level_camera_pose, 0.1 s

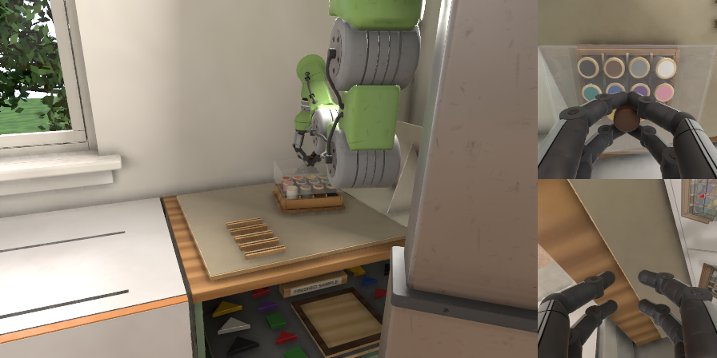R 576 413 1142, -13 96 26, -99 -14 2, 24, tips 18 -20 147, 18 20 147, -18 20 147, -18 -20 147. L 122 343 1079, 0 100 1, -99 0 -15, 0, tips 19 5 146, 18 -6 146, -18 -6 146, -18 5 146. Base. Camera 494, 0 35 94, 100 -1 0
R644603535487596526401486502024t500500500i500500500m500500500r500500500 L530586520500600501401500485000t500500500i500500500m500500500r500500500 B500500500

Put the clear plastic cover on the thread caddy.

R644603535487596527401486502023t500500499 L530589520500600502401501485000t500489494i500516492m500516492r500484492
